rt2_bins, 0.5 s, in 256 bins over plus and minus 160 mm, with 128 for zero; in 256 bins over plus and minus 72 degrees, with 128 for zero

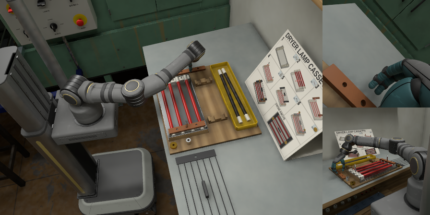R 548 192 44, -1 0 -100, -7 100 0, 32, tips 13 17 105, 20 61 106, 5 62 106. Base. Camera 460 -816 1009, -6 63 -78, 99 -8 -13

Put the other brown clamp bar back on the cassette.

0 129 128 116 128 128 128 160 128 130 128 128 126 128 128 126 128 128 128 128
